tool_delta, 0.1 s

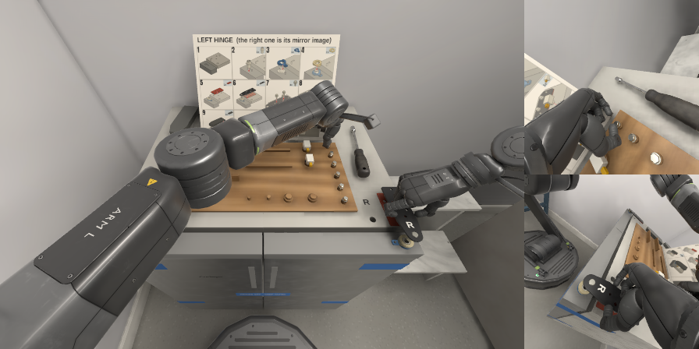R 326 437 245, 0 100 0, -100 0 0, 26, tips 16 19 107, 16 74 108, 6 45 63, -10 43 56, -22 42 51. L 206 432 505, 4 100 7, -49 8 -87, 8, tips 18 -30 106, 18 -63 108, 6 -43 74, -10 -40 66, -22 -39 59. Base. Head 0 43. Camera 464, 0 76 65, 100 0 0

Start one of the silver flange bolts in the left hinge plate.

R499501499500500500485t501510496i502489497m500500500r500499501l500500500 L498501501500500500501t500500500i500500500m500500500r500500500l500500500 B500500500
